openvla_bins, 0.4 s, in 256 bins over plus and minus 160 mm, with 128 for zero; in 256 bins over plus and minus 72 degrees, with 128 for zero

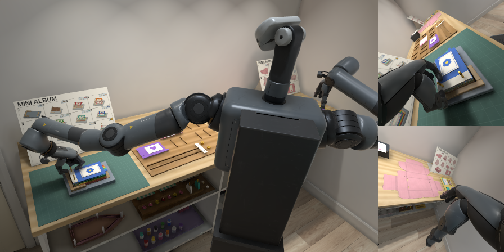R 617 -121 1246, -7 85 52, 21 -50 84, 96, tips 17 -13 122, 29 106 123, 6 107 125, -18 107 121. L -504 192 1142, -7 84 53, -74 32 -60, 12, tips 17 -26 108, 26 -66 109, 6 -44 74, -13 -40 66. Base. Camera 847, 7 -85 -52

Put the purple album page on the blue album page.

128 128 128 128 128 128 255 128 128 128 128 128 128 128 128 128 128 128 128 134 107 118 128 128 128 36 128 129 128 128 127 128 128 128 128 128 128 128 128 128 128
